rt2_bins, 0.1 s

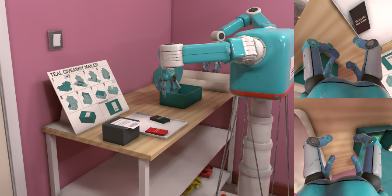R 372 -258 163, 6 27 -96, 73 65 23, 70, tips 0 -41 123, 41 0 123, 0 42 123, -41 0 123. L 410 253 119, 0 1 -100, -7 100 1, 67, tips 0 40 123, 19 0 91, 0 -40 123, -20 0 91. Base. Camera -304 1642 535, 50 -82 -27, -86 -52 0

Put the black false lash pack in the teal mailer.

0 128 128 128 128 128 128 113 128 128 128 128 128 128 128 128 128 128 128 128 127 139 127 127 128 115 121 128 128 128 128 128 128 128 128 128 128 128 128 128 128 128
